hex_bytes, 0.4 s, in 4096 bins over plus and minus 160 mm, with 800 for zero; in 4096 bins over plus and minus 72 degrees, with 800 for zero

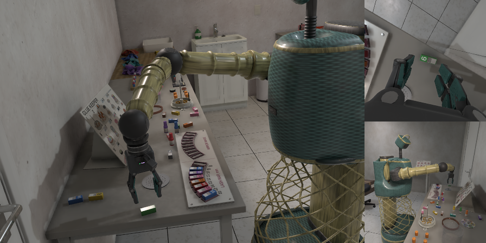R -168 582 864, 2 100 -1, -95 1 -32, 61. Base. Camera 1449, -4 38 92, 100 9 0

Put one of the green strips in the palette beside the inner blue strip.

80982A85A7F97F27FC750800800800
